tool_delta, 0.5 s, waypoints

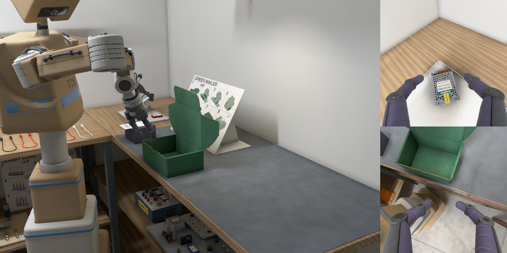R -167 477 1387, 20 92 33, 71 9 -70, 48, tips 0 -33 146, 0 32 146. L -283 582 2370, 26 71 66, 93 0 -36, 82, tips 0 49 146, 0 -49 147. Base. Camera 659, -1 30 95, 100 2 0

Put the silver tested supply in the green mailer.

R500500500500500500501t500500500i500500500 L461503533501500499501t500500500i500500500 B500500500
